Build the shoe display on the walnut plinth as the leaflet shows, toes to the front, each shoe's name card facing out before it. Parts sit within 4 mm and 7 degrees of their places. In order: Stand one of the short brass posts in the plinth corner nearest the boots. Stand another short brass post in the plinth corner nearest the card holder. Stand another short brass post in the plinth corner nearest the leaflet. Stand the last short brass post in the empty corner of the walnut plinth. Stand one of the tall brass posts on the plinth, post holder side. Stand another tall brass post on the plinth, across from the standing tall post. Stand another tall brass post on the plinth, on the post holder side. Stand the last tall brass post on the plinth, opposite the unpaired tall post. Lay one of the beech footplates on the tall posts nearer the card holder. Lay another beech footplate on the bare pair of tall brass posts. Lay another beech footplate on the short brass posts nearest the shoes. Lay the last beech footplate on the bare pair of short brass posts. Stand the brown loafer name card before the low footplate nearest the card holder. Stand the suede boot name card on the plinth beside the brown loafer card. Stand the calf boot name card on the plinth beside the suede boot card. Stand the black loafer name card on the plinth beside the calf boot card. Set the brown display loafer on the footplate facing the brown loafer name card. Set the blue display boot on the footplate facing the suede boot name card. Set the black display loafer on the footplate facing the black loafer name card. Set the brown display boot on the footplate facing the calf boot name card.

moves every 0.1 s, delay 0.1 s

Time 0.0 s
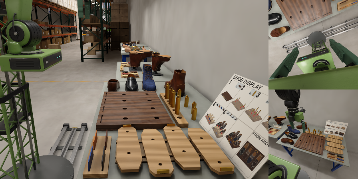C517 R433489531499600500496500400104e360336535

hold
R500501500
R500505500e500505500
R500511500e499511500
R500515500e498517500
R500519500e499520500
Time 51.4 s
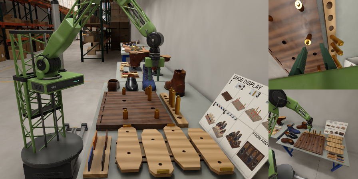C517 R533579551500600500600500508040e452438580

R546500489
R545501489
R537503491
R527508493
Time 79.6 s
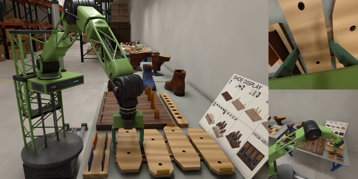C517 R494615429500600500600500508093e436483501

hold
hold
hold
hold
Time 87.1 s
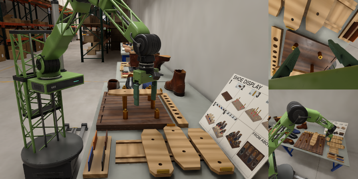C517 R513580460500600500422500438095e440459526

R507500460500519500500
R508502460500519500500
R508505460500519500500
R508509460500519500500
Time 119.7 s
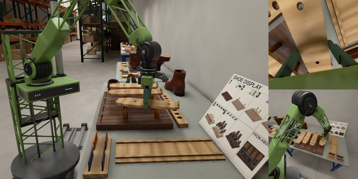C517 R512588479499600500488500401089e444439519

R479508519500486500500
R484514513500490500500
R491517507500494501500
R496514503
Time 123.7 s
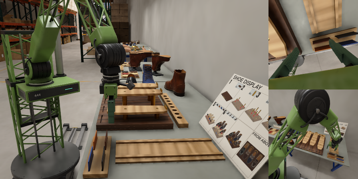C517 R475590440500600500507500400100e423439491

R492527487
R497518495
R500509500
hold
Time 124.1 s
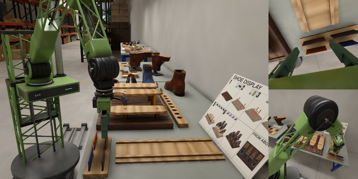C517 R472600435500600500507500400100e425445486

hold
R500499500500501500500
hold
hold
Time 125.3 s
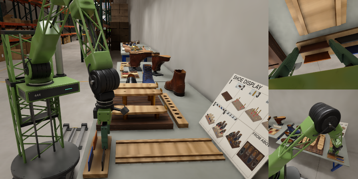C517 R472611435500600500506500400100e429451481

hold
hold
R500500500500500500485
hold
hold
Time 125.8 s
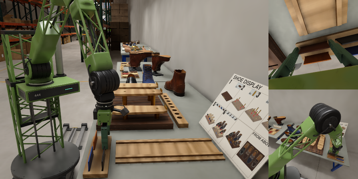C517 R472612435500600500506500400090e429451481

hold
hold
hold
R500493500
R500485500
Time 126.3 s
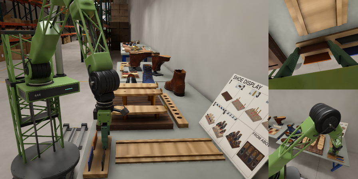C517 R472611435500600500506500400089e429451482

R499471502
R498461506
R495458518501500500500
R492464530502500500500
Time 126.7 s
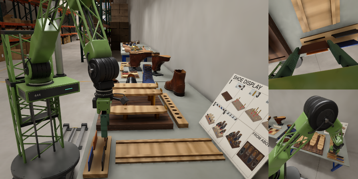C517 R470594440500600501506501400089e423441489

R490476541502499500500
R487487549503499501500
R486496554504499501500
R486500554
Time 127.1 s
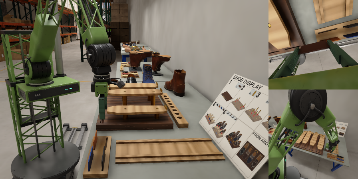C517 R466589458500600504507504400089e419430502

R486503553503500500500
R487508550504500500500
R489519540
R492528529502499501500
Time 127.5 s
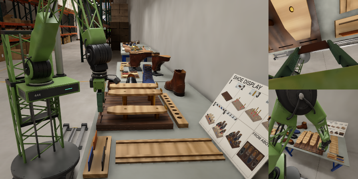C517 R460593479500600507507507401089e420427509

R496526516
R498518506501500500500
R500509501
hold
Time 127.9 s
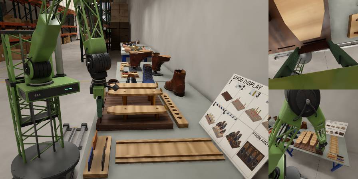C517 R459602483499600509508509401089e426432506

R500499500
hold
hold
R500502500
R501505500
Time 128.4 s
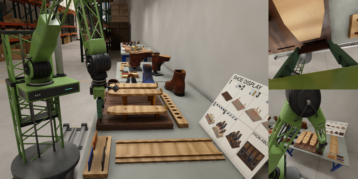C517 R459601483499600509508509401089e426432506

R501506500
R500504500
R500502500
R501501500
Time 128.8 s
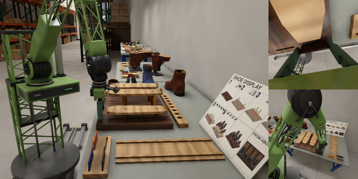C517 R459603483499600509508509401089e427433505

R500501500
R497501500
R498502500
R500502500
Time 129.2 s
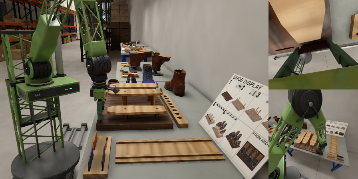C517 R459604483500600509508509401089e427433505

hold
hold
hold
R500501499499500500500
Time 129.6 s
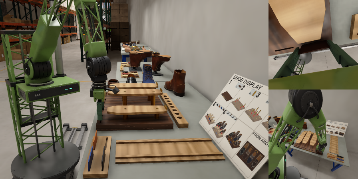C517 R459604483499600509508509401089e427434505

R500502498498500500500
R500504499496500500500
R500505501494500500500
R500505502495500500500
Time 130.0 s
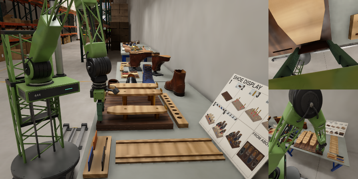C517 R459606483500600503508503400089e429434506

R500504501496500500500
R500503501
hold
R500501500
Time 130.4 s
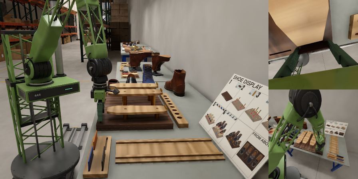C517 R459607483500600500508500400089e430434507

hold
hold
R500501500500500500511
hold
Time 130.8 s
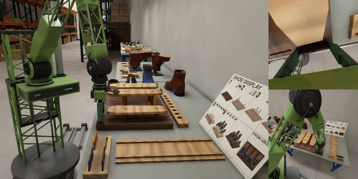C517 R459607483500600500507500400092e430434507

hold
hold
R500496500
R500490500
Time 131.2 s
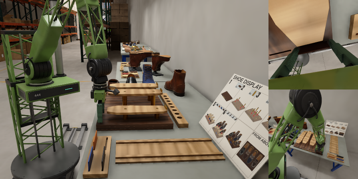C517 R459606483500600500507500400100e430434507

R500481500
R500473500
R500473494
R500481486
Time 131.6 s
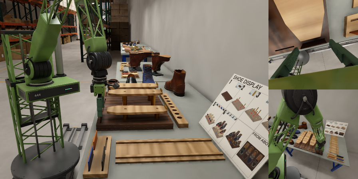C517 R459596481500600500508500400100e423428511

R501492473
R502497460
R502500451
R502500448
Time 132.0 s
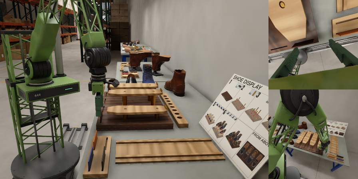C517 R460594467500600500508500400100e420429504

R502500446
R503501445
R503501445499501499500
R502500446
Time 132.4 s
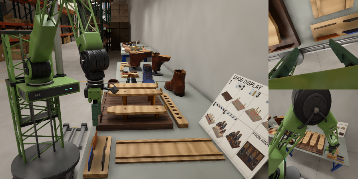C517 R461595443500600500507500400100e418436492

R502499446
R502500446
R502501447
R502501449
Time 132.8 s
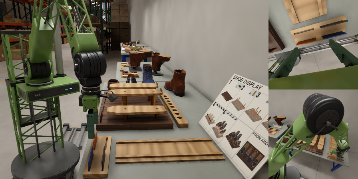C517 R462594417500600500507500400100e416443480

R502504455
R502509467
R501513480
R501515491
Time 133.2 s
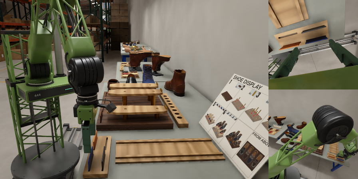C517 R463598405500600500507500400100e416451471

R500512497
R500506500
hold
hold
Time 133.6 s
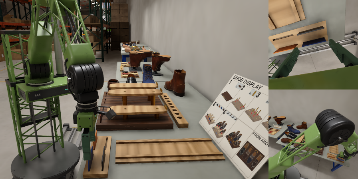C517 R463601404500600500507500400100e417453470

hold
R500507499
R501513498
R501519498
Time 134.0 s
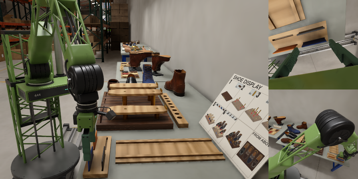C517 R463604404500600500507500400100e418455468

R500519500
R499518500
R500513500
R500506500
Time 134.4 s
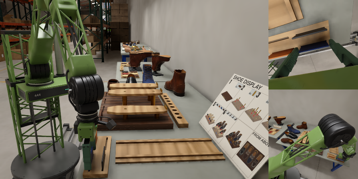C517 R463611404500600500507500400100e420460465

hold
hold
R500500500500500500485
hold
hold
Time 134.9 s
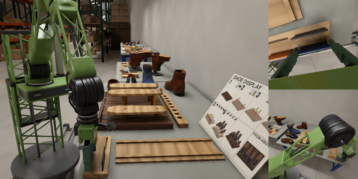C517 R463611404500600500507500400096e420460465

hold
hold
hold
R500495500
R500489500
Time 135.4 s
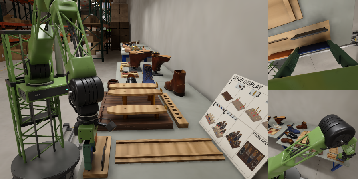C517 R463611404500600500507500400089e420459466

R500478500
R500470501
R499462508
R499459515
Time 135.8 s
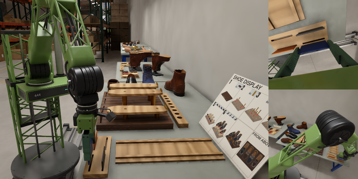C517 R463599405500600500507500400089e416452471

R497462522
R496470526501501501500
R497482522
R498491515
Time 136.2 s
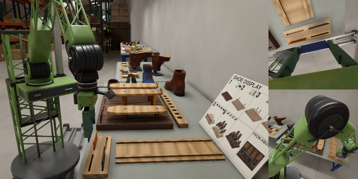C517 R461586415500600500506500400089e413441481

R499497507
hold
hold
hold
B497503500
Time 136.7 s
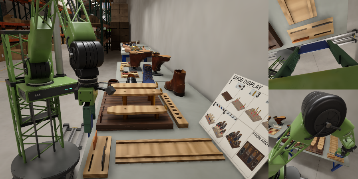C517 R461585417500600500506500400089e413440482

B490509501
B479517503
B469525504
B461533505
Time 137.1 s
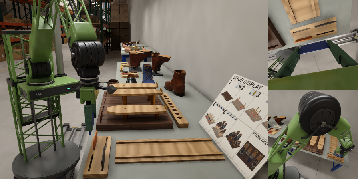C517 R461585425500600501506501400089e412440493

B456538505
B453540506
B453540506
B456538505
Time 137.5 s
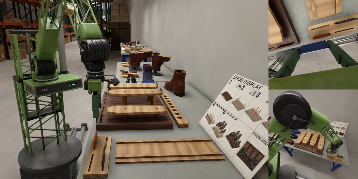C517 R462585456500600500508500400089e412440520

B462534504
B470527504
B479518503
B489509502
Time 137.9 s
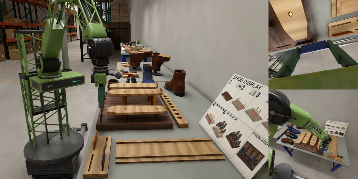C517 R463585475500600500509500400089e412440540

hold
hold
hold
hold
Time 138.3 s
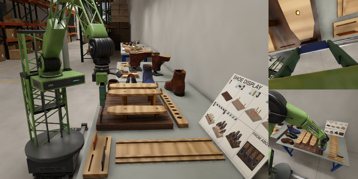C517 R463585477500600500509500400089e412440540

hold
R500500501
R499497506
R498494513501500500500
R496490526502500500500
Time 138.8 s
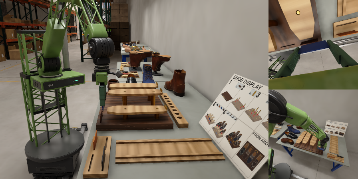C517 R462584480500600501509501400089e412438542

R494489537502500500500
R492495546503501500500
R491506549503501500500
R492520547504500501500
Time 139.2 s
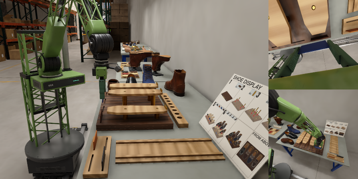C517 R460582495500600504508504400089e410431551

R493529542503500501500
R494536534503500500500
R496536528
R497528517
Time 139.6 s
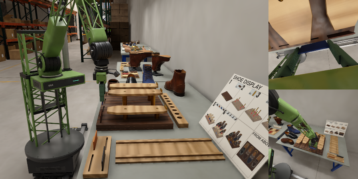C517 R457594512499600508509508401089e416434552

R499518508501501500500
R499508502
hold
R500500500
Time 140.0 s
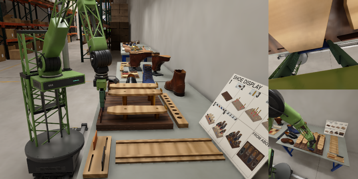C517 R456601516499600509508509401089e418437550

hold
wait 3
R500500499
hold
R500500499
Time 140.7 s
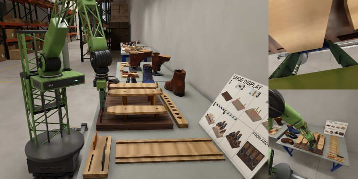C517 R456601515500600509508509401089e418437550

hold
hold
R500502501
R500504501
R500505501
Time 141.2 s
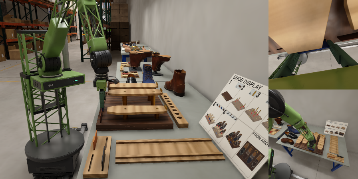C517 R456602515499600509508509401089e419437549

R500505500
R501503500
hold
R500502500
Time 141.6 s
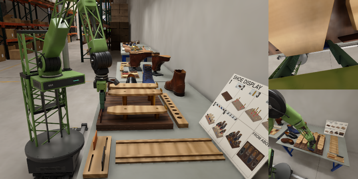C517 R456603516499600508508508401089e419438549

R498501500
R499501500
R500502500
hold
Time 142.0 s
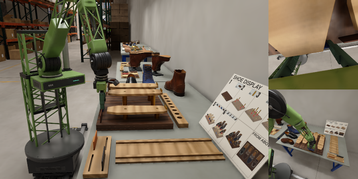C517 R456604515500600509508509401089e419439548

hold
hold
R500501499499500500500
R500502498498500500500
R500503499496500500500
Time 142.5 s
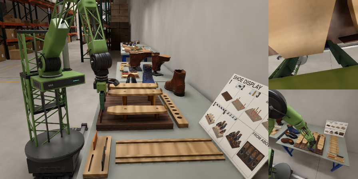C517 R456605515500600508508508401089e420439548

R500504500494500500500
R500505502495500500500
R500505502497500500500
hold
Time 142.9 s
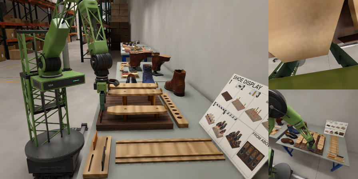C517 R456607515500600501508501400089e421439550

R500501500
hold
R500501500
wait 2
R500501500500500500511
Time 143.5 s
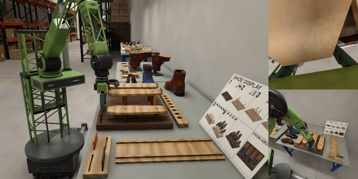C517 R456607515500600500508500400089e422439550

hold
hold
hold
R500496500
